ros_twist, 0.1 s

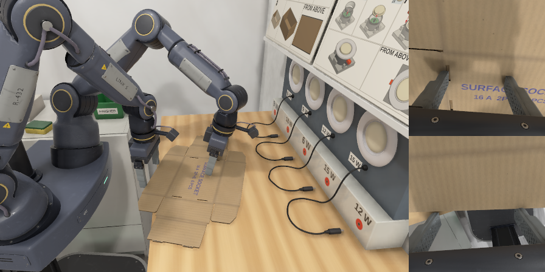R 319 65 10, 0 5 -100, -11 -99 -5, 100. L 504 110 16, -24 3 -97, -15 -99 0, 75. Base. Camera 538 -608 517, -7 87 -49, 100 7 -1

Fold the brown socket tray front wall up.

right_twist: {linear: {x: 0.001, y: 0.004, z: 0.007}, angular: {x: -0.15, y: 0.05, z: -0.06}}
right_gripper: {position: 0.100}
left_twist: {linear: {x: 0.000, y: 0.000, z: 0.000}, angular: {x: 0.00, y: 0.00, z: 0.00}}
left_gripper: {position: 0.075}
cmd_vel: {linear: {x: 0.000, y: 0.000}, angular: {z: 0.00}}
